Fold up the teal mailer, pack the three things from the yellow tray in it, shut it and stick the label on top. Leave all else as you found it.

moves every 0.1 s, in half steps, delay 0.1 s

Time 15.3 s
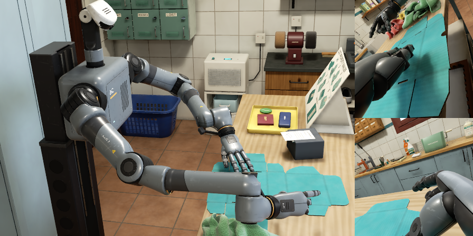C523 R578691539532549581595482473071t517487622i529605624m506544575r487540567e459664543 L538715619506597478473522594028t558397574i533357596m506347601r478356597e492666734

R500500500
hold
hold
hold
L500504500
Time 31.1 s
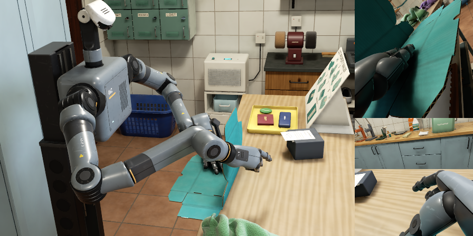C523 R546678572518572567597500475073t518485620i529605624m506544575r487540567e427665526 L521723630510594467474534590028t558397574i533357597m506347601r478357598e477669748

R465538511467506511500 Lm500520518r501508508
R478536511467504511500 L496550511527500511500r501510510
R490540510468502513500
R502542512468500513500 Lr501509508
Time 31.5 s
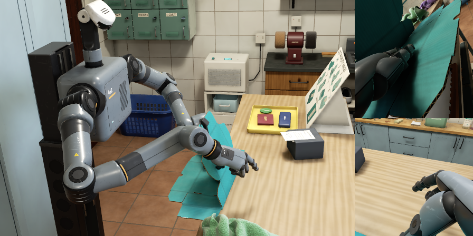C523 R537686573515587547595500469074t517485619i529605624m506544575r487540567e423664525 L521723630510594468474534590028t558397574i533357596m506347601r478356598e476669748

R513546514467500511500t499499500
R519550513467500511500t499499500
R515544513475500509500 Lr501507507
R506534509485500505500t499500500 Lm500521518
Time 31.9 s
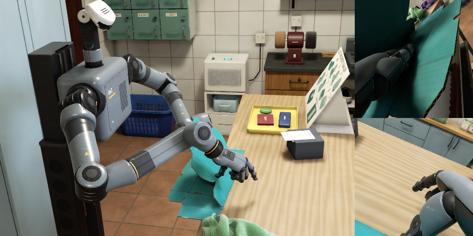C523 R538695575508597524595500469075t517483619i529605624m506544575r487540567e432665527 L521723630510594468474534591028t558397574i533357596m506347601r478357598e476669748

R499524504
R500514502498500500500
R505506497502500500500
R516498491507500496500t501500500
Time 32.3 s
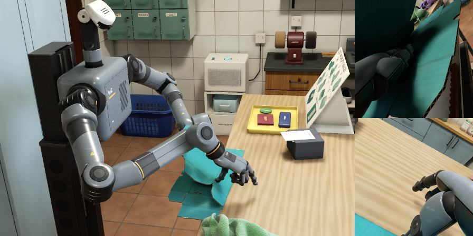C523 R538699577505598517595500469075t516483619i529605624m506544575r487540567e434666529 L521723630510594468474534591028t558397574i533357596m506347601r478356597e477669748

R525492481515500495500 Lr501507507
R527488474525500493500
R527490470533500491500
R529496470537502493500 Lm500522518r501506507
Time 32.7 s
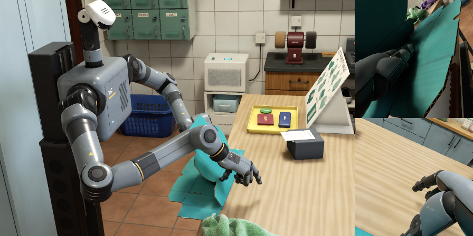C523 R541697574508596528595501469075t517483619i529605624m506544575r487540567e433666528 L521723630510594468474534591028t558397574i533357596m506347601r478356597e477669748

R531500471536502497500e493498497
R532502475532502498500
R530504478526502497500 Lr501506506
R527510480517500495500 Lr501505506
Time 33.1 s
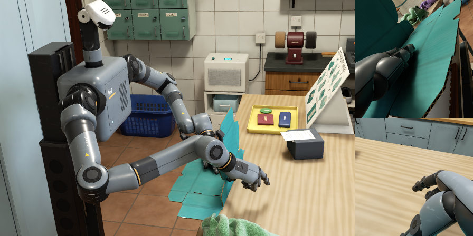C523 R547696569511585551595507469074t517484619i529605623m506544575r487540567e431666528 L521723630510594468474534591028t558397574i533357596m506347601r478356598e477669748

R524510477511500492500 Lm500522519
R520508469509502492500 Lr501505505
R520506459507502493500t500501501 Lr501510509
R519506451502500491500t500503502 Lr501506505
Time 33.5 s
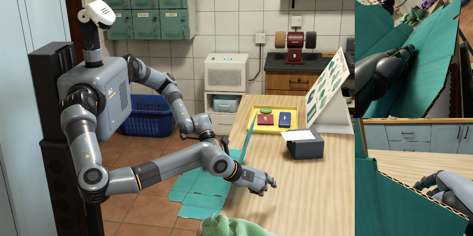C523 R552697565515579560595505469075t517483619i529605624m506544575r487540567e432667529 L521723630510594468474534590028t558397574i533357596m506347601r478356598e476669748

R510498447498500492500t500503503 Lr501505504
R495482444494502491500 Li498513512r500505503
R478464439488502490500t500501501
R461448438482500489500
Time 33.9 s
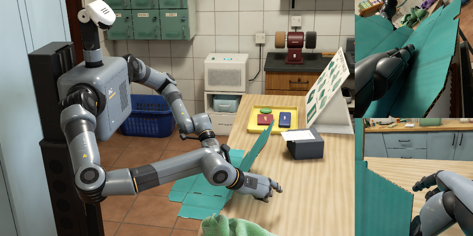C523 R553695554521578559595498469072t517487621i529605624m506544575r487540567e429665527 L521723630511594468474534590028t558397574i533358597m506347601r478356598e476669748

R453438436478500490500
R451434436478502490500
R462448451482502491500e447452480 Lr501505504
R483476475 Li498513512
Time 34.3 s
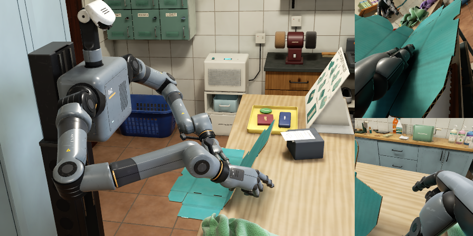C523 R543681539528584546594485469071t517487622i529605624m506544575r487540567e416657521 L521723630510594468474534590028t558397574i533357596m506347601r478357597e477669748

Lr501505505
Lr500504504
Lr501504505
hold
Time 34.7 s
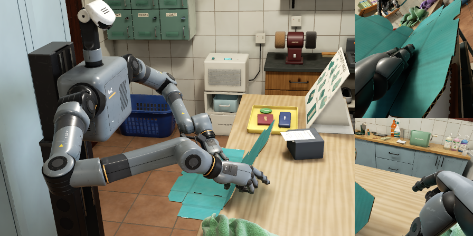C523 R540678536530585543594482469071t517487622i529605624m506544575r487540567e413653520 L521723630510594468474534590028t558397574i533357596m506347601r478357597e477669748

R506504499 Lr501505506
R508506498 Lm500523520
R510508498 Lr501504505
Lr501505506
hold
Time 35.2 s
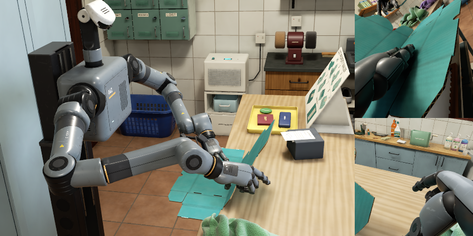C523 R540678536530585543594482469071t517487622i529605624m506544575r487540567e413653520 L521723630510594468474534591028t558397574i533357596m506346601r478356597e476669748

Lm500524520r501506507
Lr501505506
L498546511i498514513
L498540509m500524520r501504505
L498534509m500524520
L498530509
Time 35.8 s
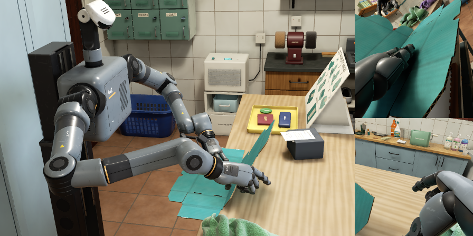C523 R541679536530585543594482469071t517487622i529605624m506544575r487540567e413653520 L521723630510594468474533591028t558397574i533358597m506347601r478357598e477669748

L502530510
L510528510
L521528514
L532528516i499510510m500521516
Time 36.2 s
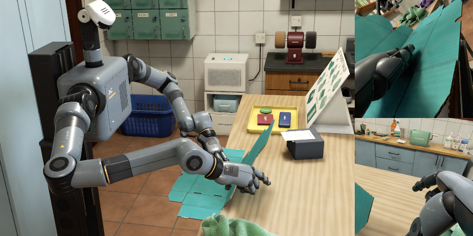C523 R540679536530585543594483469071t517487622i529605624m506544575r487540567e413653520 L521721630509595470474531592025t558397574i533360599m506349604r478358600e478667748

R508506500 L541528520i499508508m500520516
L545528522i499508508m500518515
L549526523518494509500i499506506m500518514r500501500
L551526520m500517513r500500499
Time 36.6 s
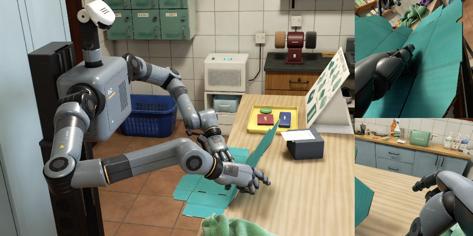C523 R541679536530585543594482469071t517487622i529605624m506544575r487540567e413653520 L527721632509595471476530592024t558397574i533361601m506351605r479359602e483663747

L551524520i499505504
L549524521i499504503m500515512r500497497
L549524521m500513512r500496496
R504504499 L549522519i499505505m500513511
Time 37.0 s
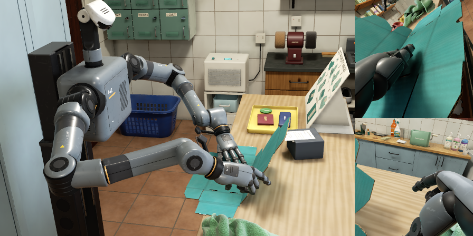C523 R541679536530585543594482469071t517487622i529605624m506544575r487540567e414653520 L536720634508596473476529593024t558397574i533361601m506351605r478359600e487658746

L544522518i499504504m500512511
R504502499 L540520516i499503503
L538520517m500512510
L534520516i500502503m500511510
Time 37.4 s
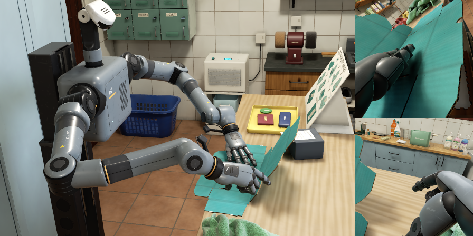C523 R541679536530585543594483469071t517487622i529605624m506544575r487540567e414653520 L545720636508596474475527593025t558397574i533361600m506350604r478356597e491655744

L527520515i500502502m500511510
Lm500510510
Li500502502m500510510
L505520507i500501500
